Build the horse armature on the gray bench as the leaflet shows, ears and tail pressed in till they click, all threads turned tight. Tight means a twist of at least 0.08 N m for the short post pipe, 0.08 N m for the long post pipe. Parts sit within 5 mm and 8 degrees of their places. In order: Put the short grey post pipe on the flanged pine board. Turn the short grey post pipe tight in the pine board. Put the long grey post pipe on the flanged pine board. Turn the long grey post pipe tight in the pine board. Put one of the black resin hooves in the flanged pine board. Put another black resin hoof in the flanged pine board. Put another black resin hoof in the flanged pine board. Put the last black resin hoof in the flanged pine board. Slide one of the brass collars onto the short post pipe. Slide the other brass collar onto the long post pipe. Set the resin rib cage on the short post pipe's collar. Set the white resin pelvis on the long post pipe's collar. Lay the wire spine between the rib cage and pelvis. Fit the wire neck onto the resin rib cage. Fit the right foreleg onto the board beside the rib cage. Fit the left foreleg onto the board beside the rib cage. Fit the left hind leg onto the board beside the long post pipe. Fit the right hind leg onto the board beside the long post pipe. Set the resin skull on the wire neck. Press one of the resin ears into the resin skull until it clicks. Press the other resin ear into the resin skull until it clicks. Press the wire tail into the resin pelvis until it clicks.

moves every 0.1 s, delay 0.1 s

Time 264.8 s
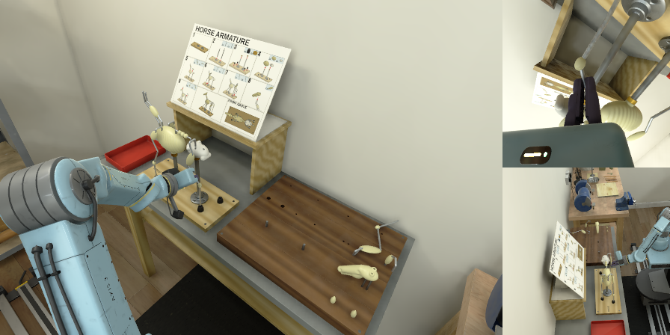C537 R464648426557535575428565524004e431576328

R500504500
R500505500
R500505500500501500500
R500505500
R500504500500502500500e494504502
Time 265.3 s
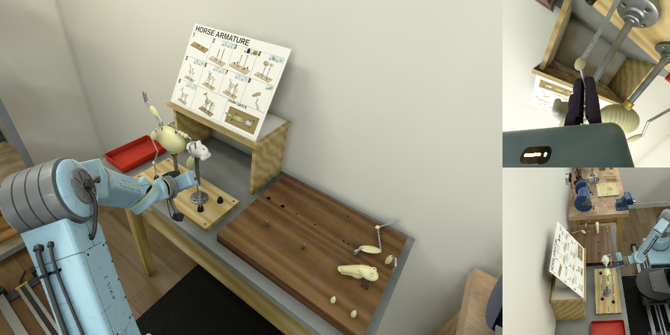C537 R464650426557535574428565525004e430577330

R500504500500503500500
R499504500500503500500
R500504500500502499500
R500505500500501499500
R500504500
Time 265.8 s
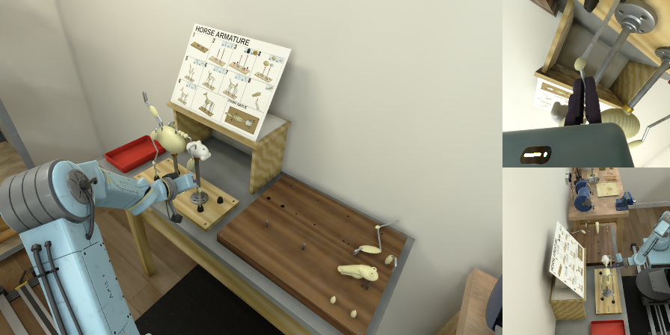C537 R464652426560535572429565528004e428579331

R500500500
hold
hold
hold
hold
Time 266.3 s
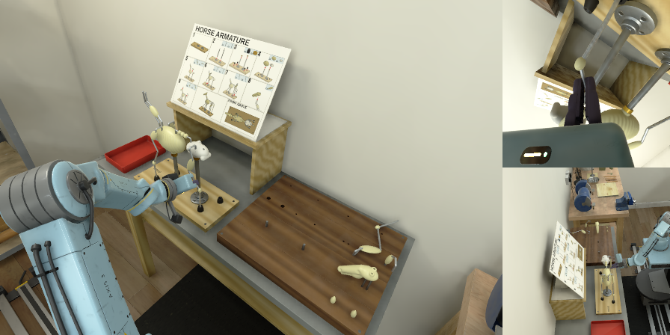C537 R464653426561534572430565528004e428580331

hold
R500500500500500500510
hold
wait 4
R499500499
R496499497
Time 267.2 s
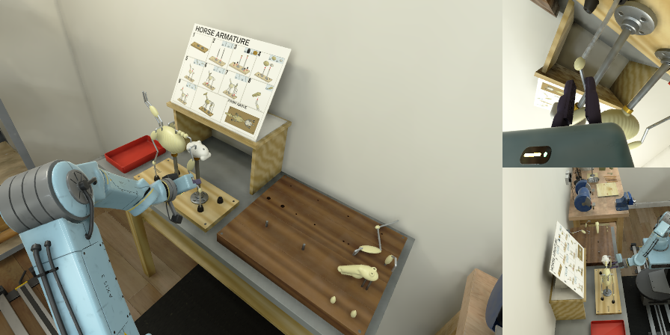C537 R464653426561534572430565528016e428580331

R492498494
R491497490
R493496487498500499500
R503497487494499498500
R515499488490498496500
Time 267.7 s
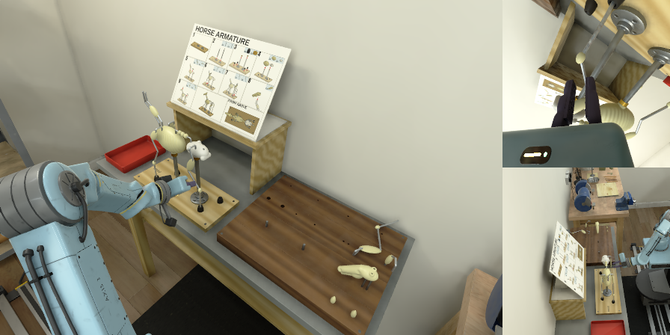C537 R461651421561536571431568525016e428576327

R530502486483497494500
R540504482478497492500
R548505480475496490500
R550506479473495490500
R553506478472494490500e522494501
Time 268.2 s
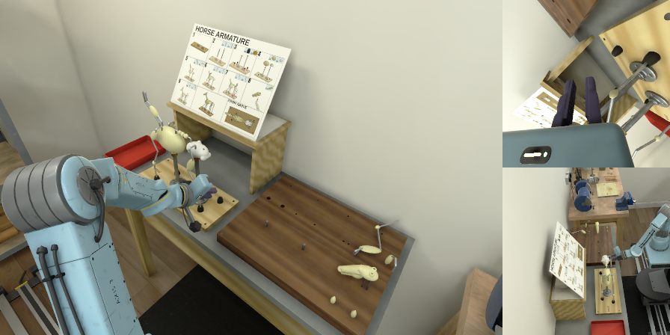C537 R481653413564550559442581494016e436572326

R554505477472493491500e523495502
R554505477472492493500e527494502
R552505478474491494500
R547505480477491496500
R537504484482493498500
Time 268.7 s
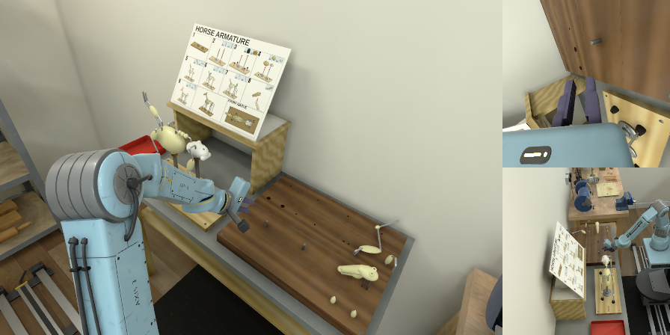C537 R510656402566564540460575447016e450569327

R527502488487494499500
R519501492491496499500
R521502491490495500500
R528504488487493500500
R539504484485491500500
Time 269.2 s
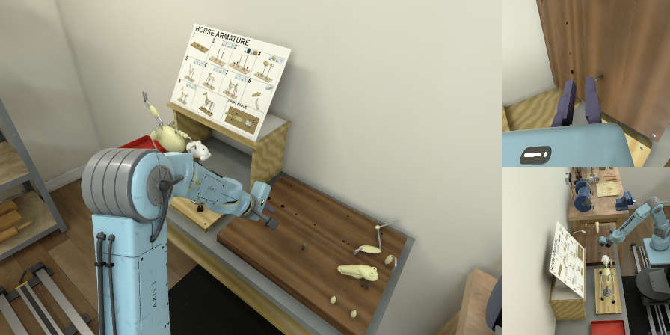C537 R527658396564572529469558424016e465568328

R545504482483489501500
R549505479482488502500
R548505479483487502500
R547505480485486502500
R546504481487486503500
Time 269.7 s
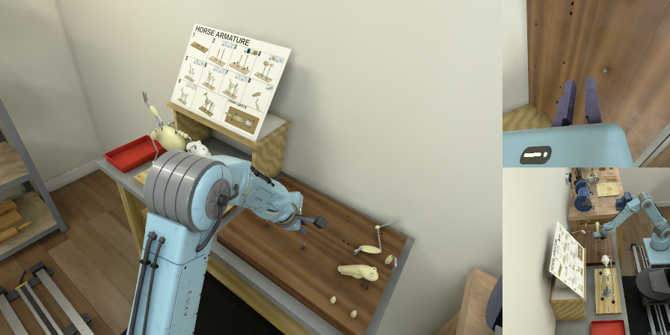C537 R550660387558579519486533407016e483568327

R546504481487485504503
R545504481488485504500
R544505482489486504500
R537508486491489503500
R528511491493492502500
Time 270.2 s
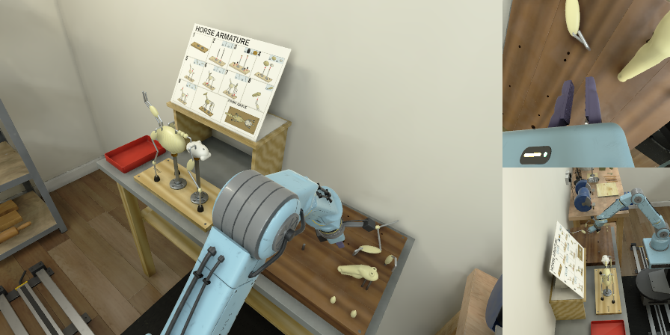C537 R576664378548587513512509401019e510573320

R519513496496495501500
R513513499
R506508500
hold
hold
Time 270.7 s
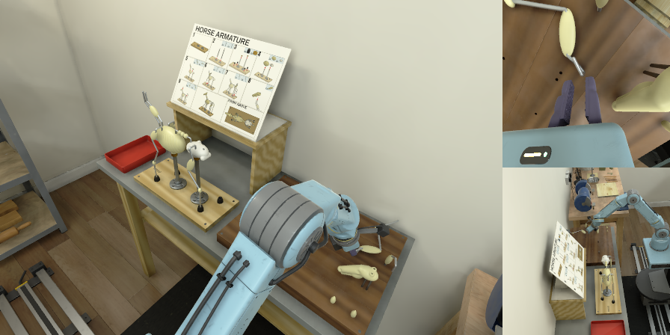C537 R582669377546588512516505401019e516577321

hold
R503506501499499500497
R506511501498499501492
R507513502498499501500
R505510503
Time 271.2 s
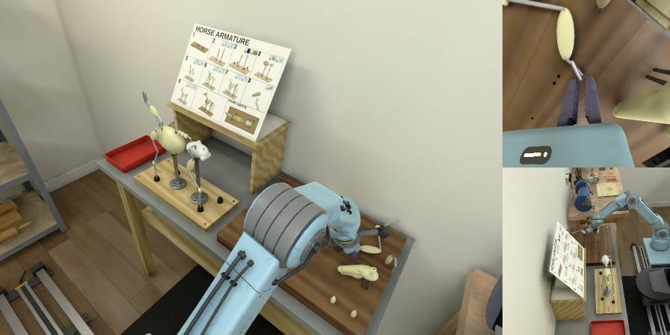C537 R584672377546588511517503402011e517579322

R503506503
R501502501
hold
R500499500500500500489
hold
